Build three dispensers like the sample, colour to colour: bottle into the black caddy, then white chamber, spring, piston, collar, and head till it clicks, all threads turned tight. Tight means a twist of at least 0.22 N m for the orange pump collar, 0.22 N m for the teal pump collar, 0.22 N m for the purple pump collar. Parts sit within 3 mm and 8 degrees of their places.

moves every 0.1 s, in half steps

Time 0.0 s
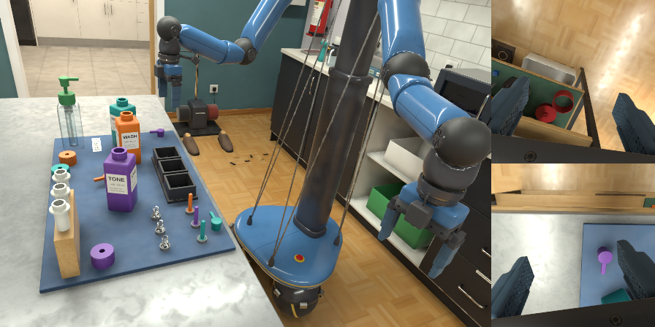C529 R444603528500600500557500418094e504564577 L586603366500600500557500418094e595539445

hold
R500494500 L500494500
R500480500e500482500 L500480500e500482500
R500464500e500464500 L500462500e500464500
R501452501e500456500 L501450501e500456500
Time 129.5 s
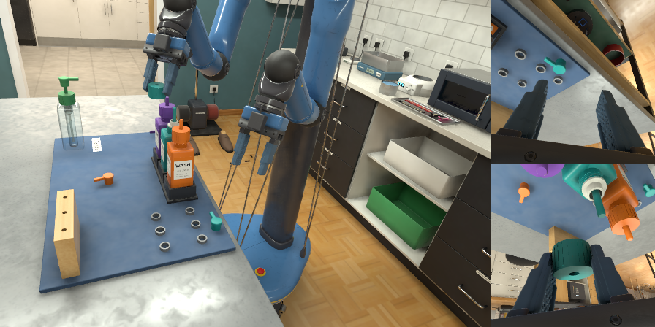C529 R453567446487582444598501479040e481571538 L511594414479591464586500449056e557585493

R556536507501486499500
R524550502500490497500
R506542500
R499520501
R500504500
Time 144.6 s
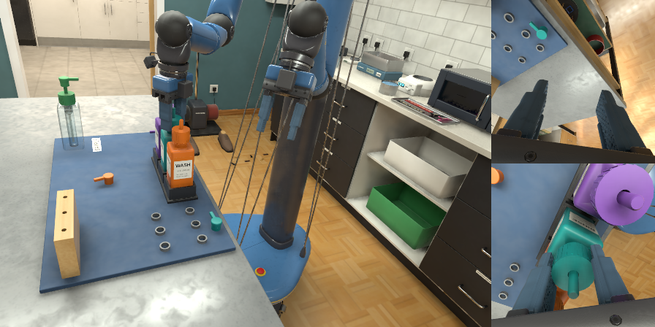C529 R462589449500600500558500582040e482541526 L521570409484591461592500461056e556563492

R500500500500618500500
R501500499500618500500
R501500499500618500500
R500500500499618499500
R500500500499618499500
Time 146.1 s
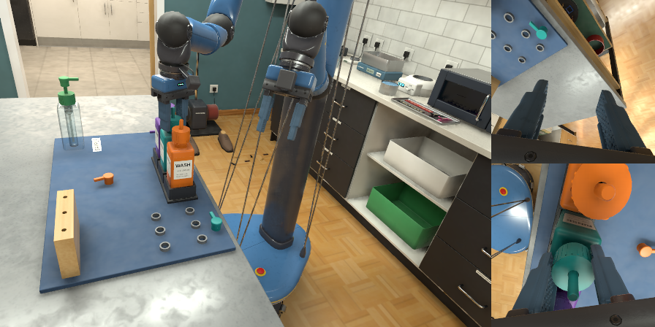C529 R462590449500600500435500424040e482541526 L522570409484591461592500461056e556563492

R500500500500610500500
R500500500500598500510
R499498499499572501500
R499498499499540501500
R500498500499490501500
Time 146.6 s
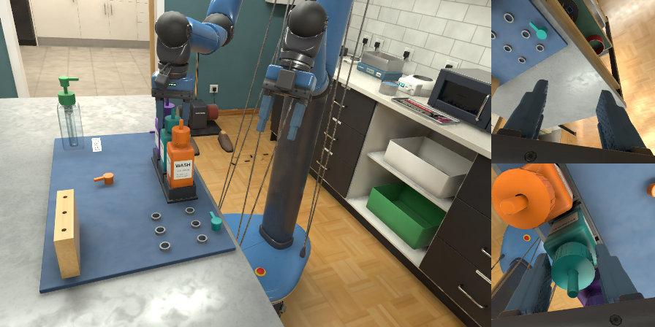C529 R462589449500600500401500489050e482540526 L521570409484591461592500461056e556563492

R501500501500444500500
R501502501500410500500
R500500500500392500500
R500500500500384500500
R500500500500382500500
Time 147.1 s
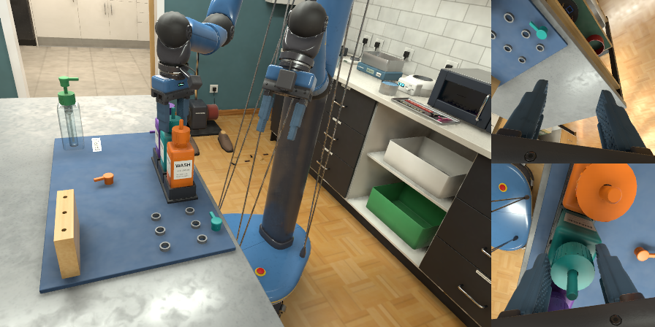C529 R462590449500600500449500414050e482540526 L521570409484591461592500461056e556563492

R500500500500382500500
R500498500500382500500
R500498500500382500500
R500500500500382500500
R500500500500382500500
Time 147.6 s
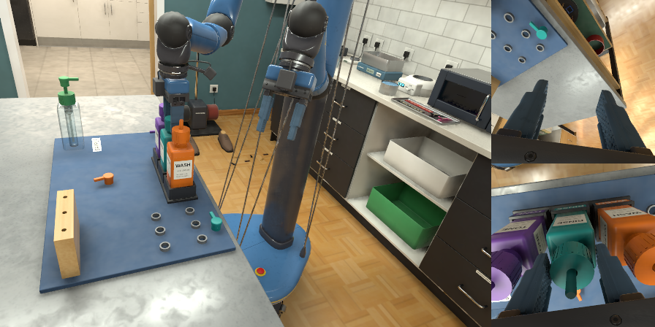C529 R462590449500600500555500416050e482540526 L521570409484591461592500461056e556563492

R501498501500382500500
R501498501500382500500
R499500501500382500500
R499500501500382500500
R500500500500382500500
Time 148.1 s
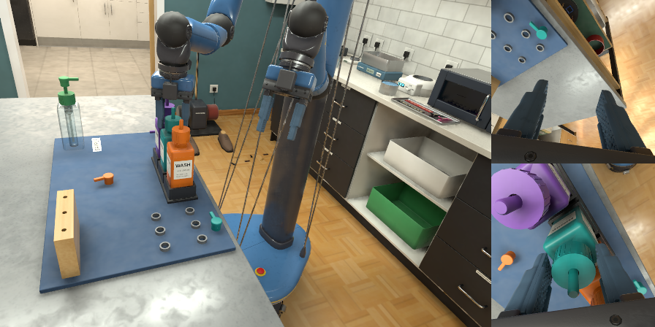C529 R462590449500600500599500512050e482541526 L522570409484591461592500461056e556563492

R500500500500382500500
R500500500500382500500
R500498500500382500500
R500498500500384500500
R501500501500390500500
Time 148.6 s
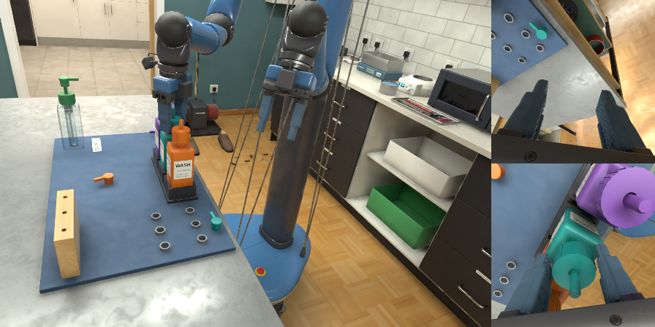C529 R462590449500600500544500590050e482540526 L521570409484591461592500461056e556563492

R501500501500400500486
R500500500500428500500
R500498500499456501500
R500498500499480501500
hold
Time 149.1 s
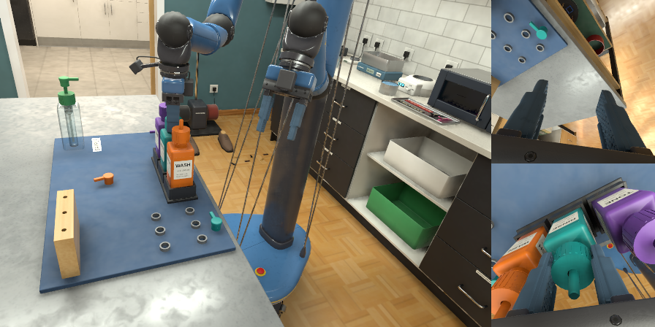C529 R462590449500600500486500599040e482541526 L522570409484591461592500461056e556563492

R500500500500500500500
R500500500500500500495
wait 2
R500498500500532500500
R500500500500566500500
R500500500500592500500
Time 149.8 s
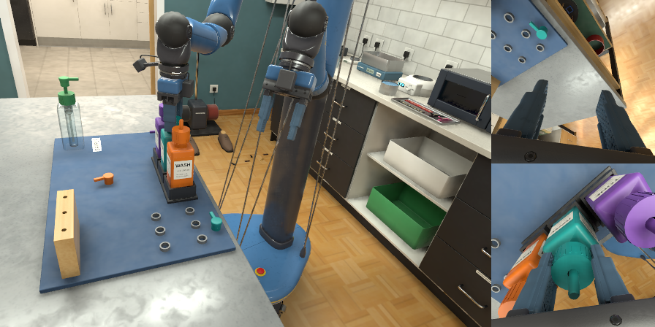C529 R462590449500600500511500599040e482540526 L521570409484591461592500461056e556563492

R500500500499608501500
R500500500499616501500
R499500499500618500500
R499500499500618500500
R500500500499618501500
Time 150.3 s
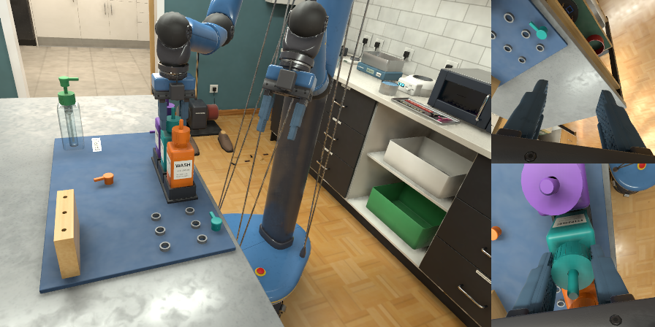C529 R462590449500600500596500528040e482540526 L522570409484591461592500461056e556563492

R500500500499618501500
R500500500500618500500
R500500500500618500500
R500500500499618501500
R500500500499618501500
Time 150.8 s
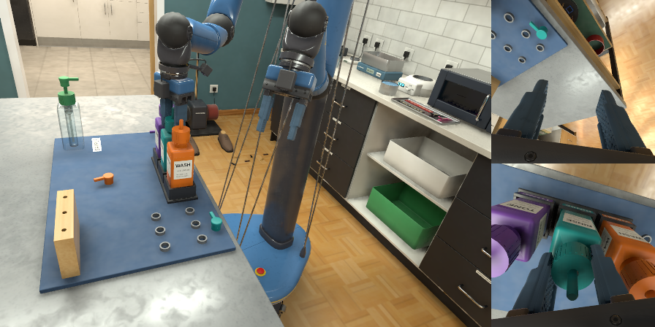C529 R462590449500600500567500426040e482541526 L521570409484591461592500461056e556563492

R500500500500618500500
R499500499499618499500
R499500499499618501500
R500500500499618501500
R500500500499618501500
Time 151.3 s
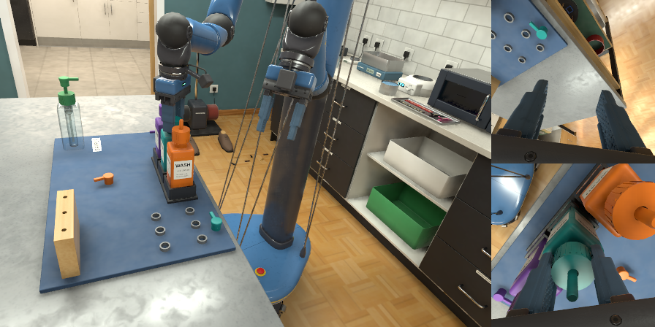C529 R462590449500600500463500407040e482541526 L522570409484591461592500461056e556563492

R500500500500618500500
R499500499500616500500
R500500500499610501500
R500500500499600501510
R500500500499574501500
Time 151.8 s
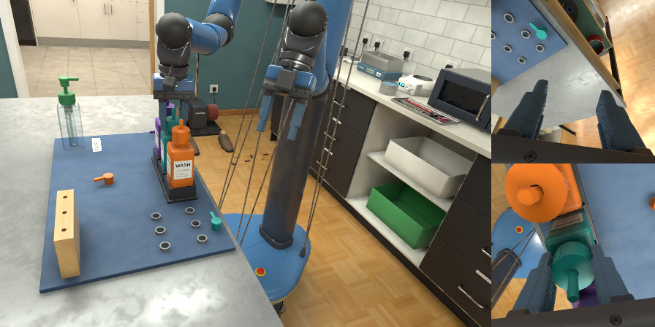C529 R462590449500600500402500481040e482541526 L522570409484591461592500461056e556563492

R499498499500538500500
R499498499500490500500
R500500500499444501500
R501502501499410501500
R501500501500392500500
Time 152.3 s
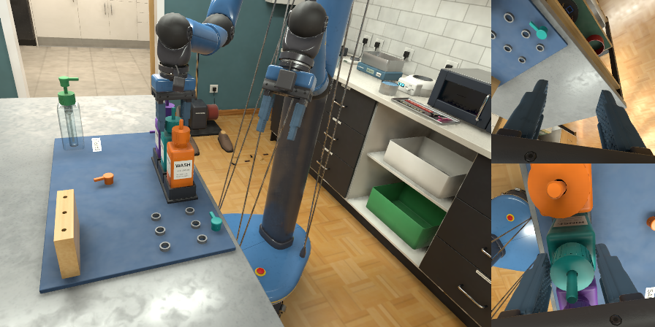C529 R462590449500600500417499444050e482541526 L521570409484591461592500461056e556563492

R500498500500384500500
R500498500500382500500
R500500500500382500500
R500500500500382500500
R500500500500382500500
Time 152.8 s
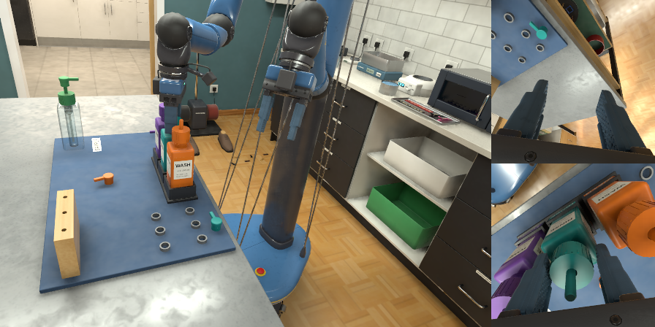C529 R462590449500600499513499401050e482541526 L521570409484591461592500461056e556563492

R501500501500382500500
R501500501500382500500
R500498500501382501500
R500498500501382501500
R500500500500382500500
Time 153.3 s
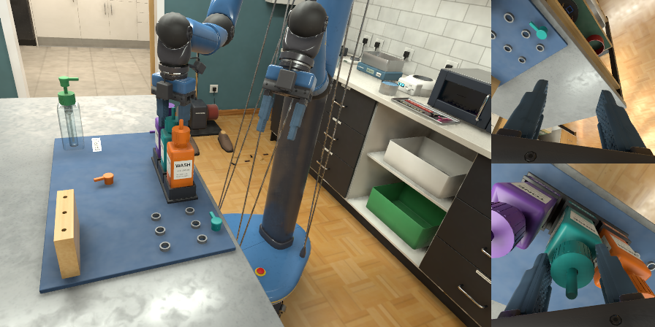C529 R462590449500600500591500458050e482541526 L521570409484591461592500461056e556563492

R500500500500382500500
R500500500500382500500
R500498500500382500500
R499498501500382500500
R500500500500382500500
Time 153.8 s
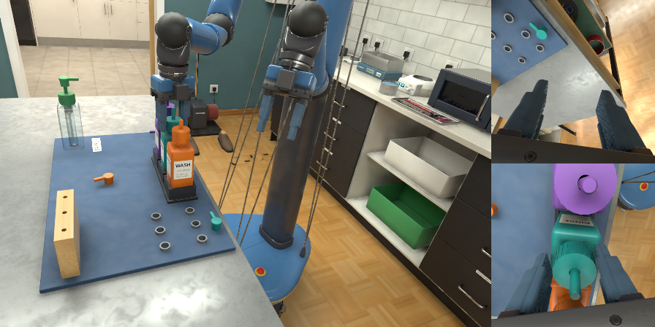C529 R462590449500600500570500571050e482541526 L521570409484591461592500461056e556563492

R501500501500382500500
R501500501500382500500
R500500500500382500500
R500498500499388501500
R500498500499402501483
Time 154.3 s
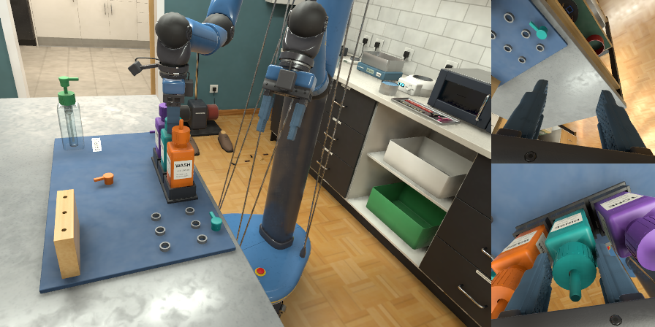C529 R462590449500600500471500596050e482541526 L521570409484591461592500461056e556563492

R501500501500428500500
R500500500500456500500
R500500500500480500500
hold
hold
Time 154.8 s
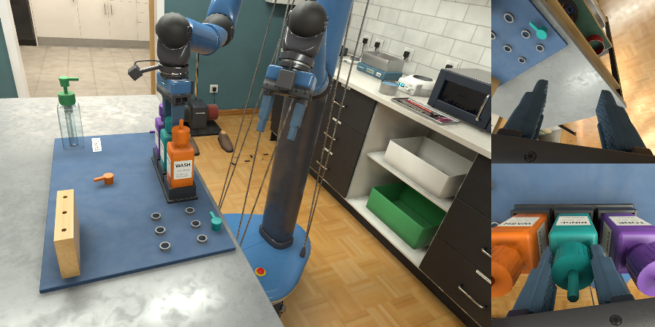C529 R462590449500600500445500583040e482541526 L521570409484591461592500461056e556563492

R500500500500500500492
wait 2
R500500500500532500500
R500500500500566500500
R500500500500590500500
R500500500500608500500
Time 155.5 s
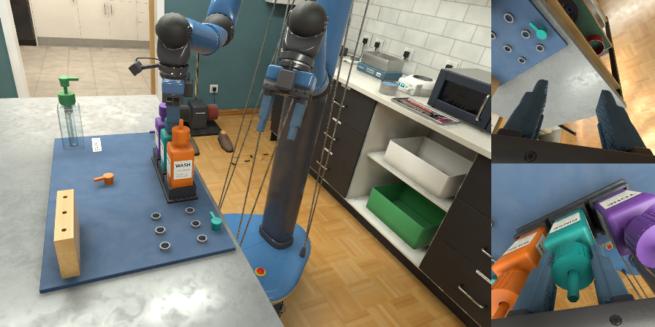C529 R462590449500600500495500600040e482541526 L522570409484591461592500461056e556563492

R500500500500616500500
R500500500500618500500
R500500500500618500500
R500500500500612500500
R500500500500584500500
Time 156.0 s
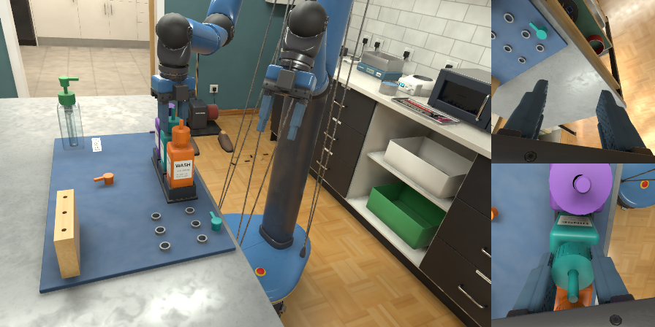C529 R462590449500600500580500560040e482541526 L522570409484591461592500461056e556563492

R500500500499556499500
R500500500499542499500
R500500500500538500500
R501500499500538500500
R501500499500544500500
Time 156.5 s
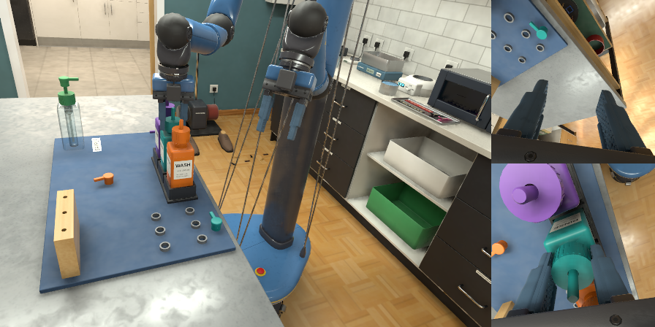C529 R462590449500600500599500516040e482541526 L521570409484591461592500461056e556563492

R500500500499572499500
R500500500499602499500
R500500500500614500500
R501500499499616501500
R500500500499618501500
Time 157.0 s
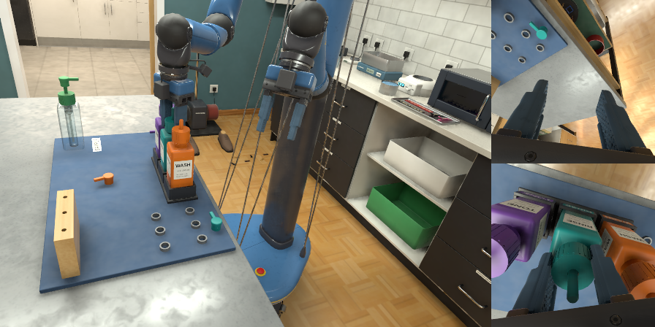C529 R462591449500600500569501427040e482540526 L522570409484591461592500461056e556563492

R500500500497618500500
R499500499497612500500
R499500499500598500500
R499500499500568500500
R500500500499538501500
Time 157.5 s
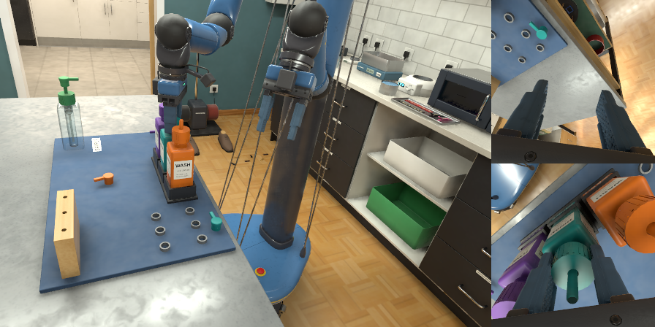C529 R462591449501600501491501400040e482540526 L522570409484591461592500461056e556563492

R500500500499518501500
R500498500499510501500
R499498499499508501500
R499500499499508501500
R499500499499508501500
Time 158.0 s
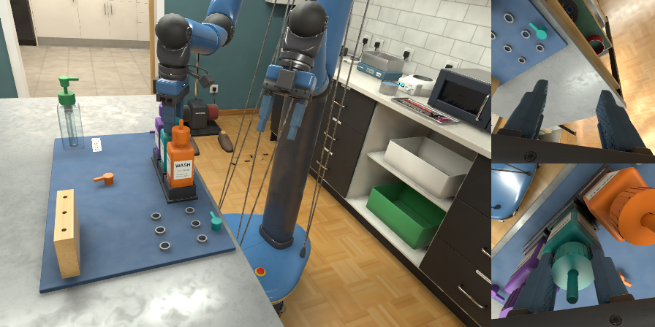C529 R462591449500600500481500402040e482540526 L522570409484591461592500461056e556563492

R499500499499508501500
R499498499499514501500
R500498500499520501500
R499498499499522501500
R499500499499522501500
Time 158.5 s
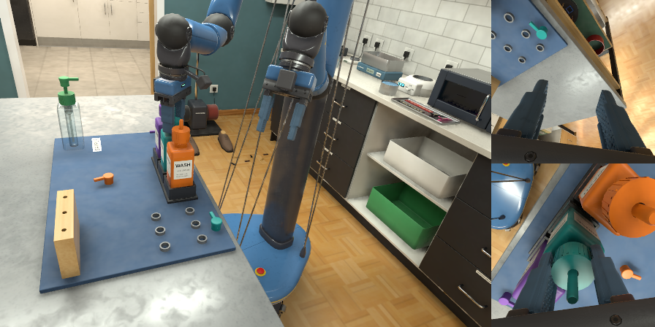C529 R462591449500600501468501405040e482540526 L522570409484591461592500461056e556563492

R500500500500498500500
hold
hold
hold
hold
R501500501500514500500
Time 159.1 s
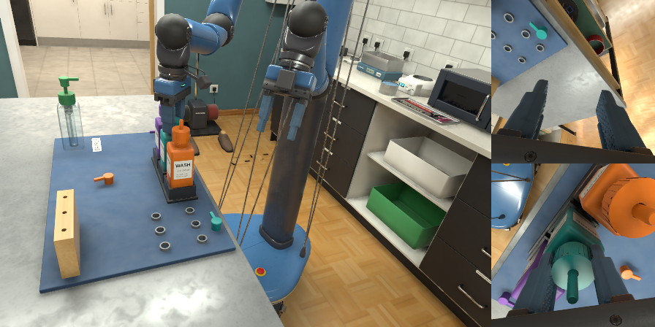C529 R462591449500600501469501405040e482540526 L521570409484591461592500461056e556563492

R500500500500526500500
R500500500500518500500
R500500500500508500500
hold
hold
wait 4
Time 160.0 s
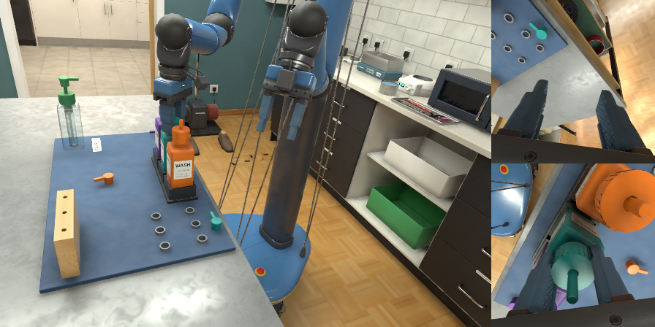C529 R462591449500600501459501409040e482540526 L522570409484591461592500461056e556563492

R501500501500512500500
R501500501500518500500
R500500500500514500500
hold
hold
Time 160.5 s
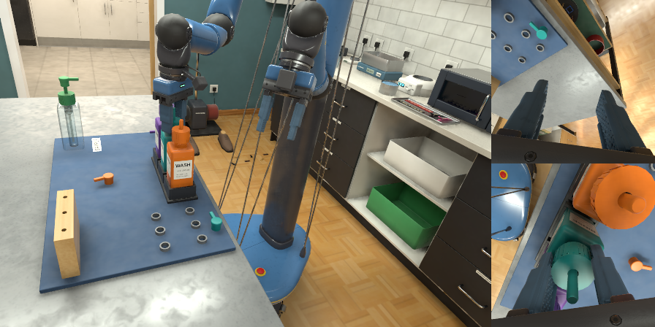C529 R463591449500600500453501412040e482541526 L522570409484591461592500461056e556563492

R500500500500504500518
hold
hold
hold
hold
hold
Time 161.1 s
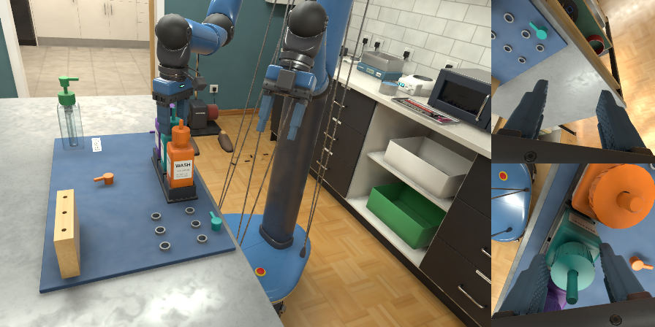C529 R462591449500600500452501412058e482541526 L521570409484591461592500461056e556563492

R500478500501484501500
R500458500501462501500
R499448499503428503500
R496450498506400506500
R496458496506388506500
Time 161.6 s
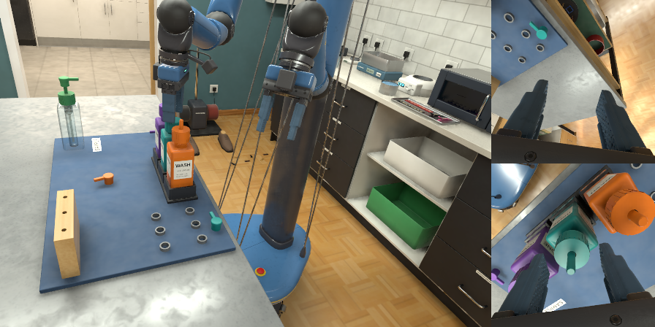C529 R462581449497600502500502400058e482539524 L521570409484591461592500461056e556563492

R497470491504386504500
R497476486504384504500
R500482483504384504500
R503488480504384504500
R505490476504384504500
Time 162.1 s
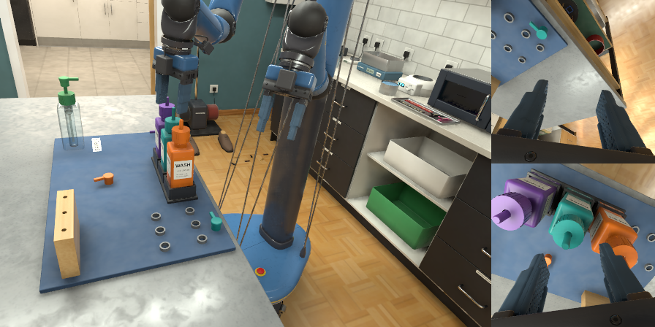C529 R462575445492600500583506444058e483536521 L521570409484591461592500461056e556563492

R508492473503384503500
R510494473503384503500
R510500473501384504500
R513502473501386504500
R515506475503384503500
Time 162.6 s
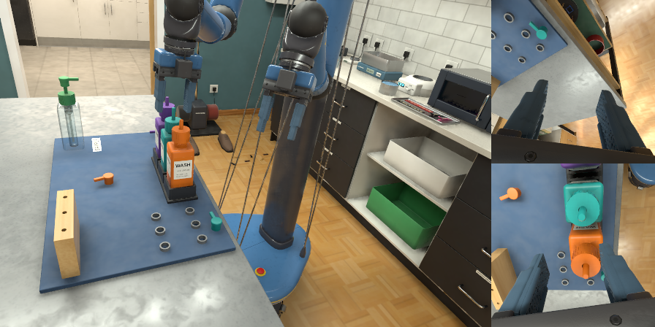C529 R465574437493599493581510557058e484534518 L522570409484591461592500461056e556563492

R516508476504384502500
R515512480504384502500
R513512485503384503500
R513512490506384503500
R511510492506386503500
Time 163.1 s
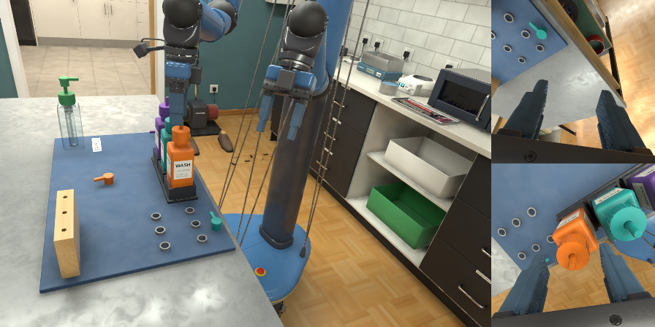C529 R468577432499600493486507599058e483529514 L521570409484591461592500461056e556563492

R507508496507386504500
R506508500507388504500
R504506499507408502500
R503504500506436503500
R500500500501466501500
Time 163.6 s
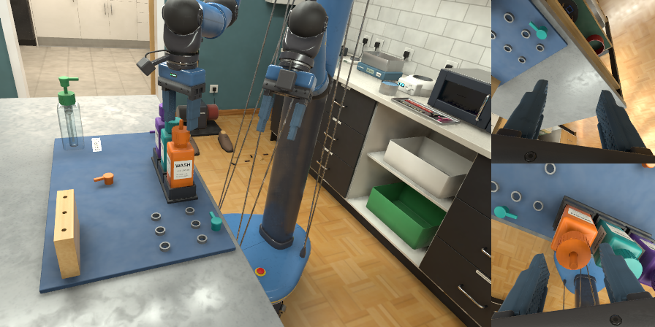C529 R470579432500600500414500550058e484524511 L521570409484591461592500461056e556563492

hold
R499500501500498500500
hold
hold
R501514499
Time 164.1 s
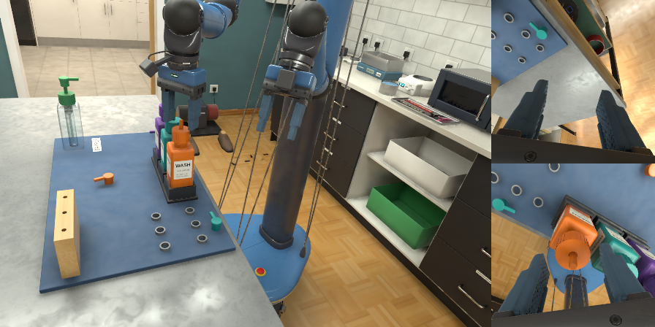C529 R470580432500600500411500546058e484524511 L521570409484591461592500461056e556563492

R501530499
R501536501
R499534501500502500478
R499524501
R500512500500500500500
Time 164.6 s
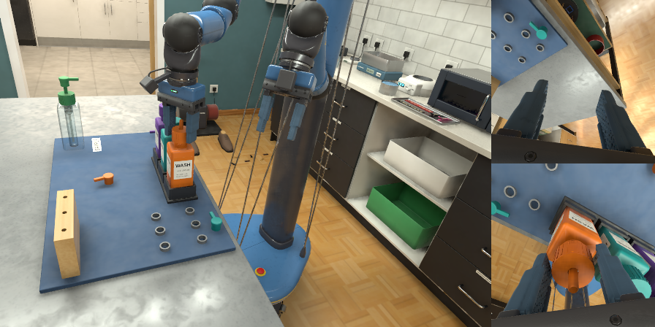C529 R470588432500600500411500546043e484524510 L521570409484591461592500461056e556563492

hold
R500502500
hold
hold
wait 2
R500502500500530500500
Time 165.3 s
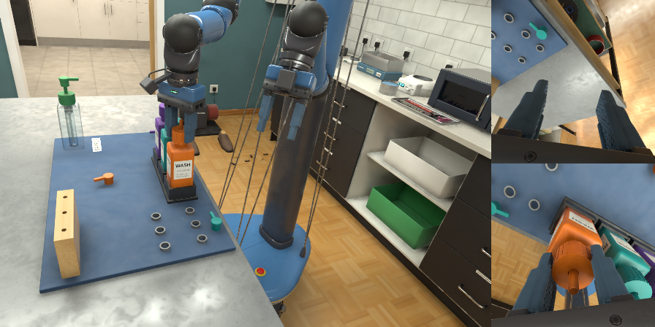C529 R470588432500600500413500549040e483524510 L522570409484591461592500461056e556563492

R500502500500564500500
R500502500500592500500
R500502500500610500500
R500502500500618500500
R500502500500620500500
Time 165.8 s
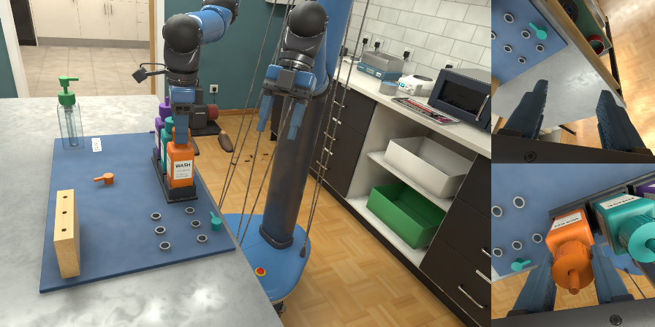C529 R470588432500600500488500599040e483524510 L522570409484591461592500461056e556563492

R501502499500620500500
R501502499500620500500
R500502500500618500500
R500502500499618501500
R500502500499620501500
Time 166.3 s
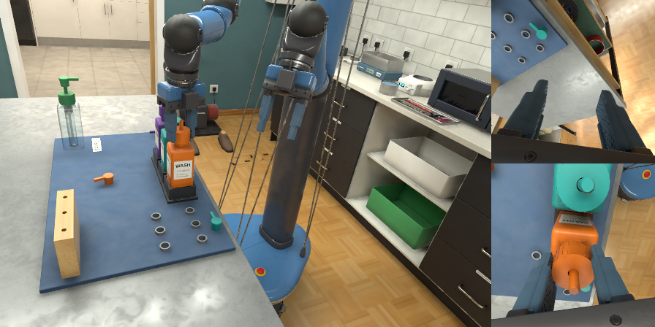C529 R470588432500600501583500555040e483524510 L522570409484591461592500461056e556563492

R500502500500620500500
R499502499500620500500
R499502499499620501500
R499502499499620501500
R499502499499618501500
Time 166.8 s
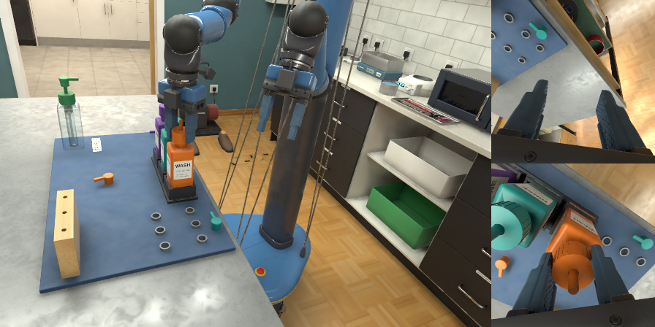C529 R470588432500600500586500449040e483524510 L522570409484591461592500461056e556563492

R499502499500618500500
R499502499500620500500
R499502499499620501500
R500502500499618501500
R500502500500618500500
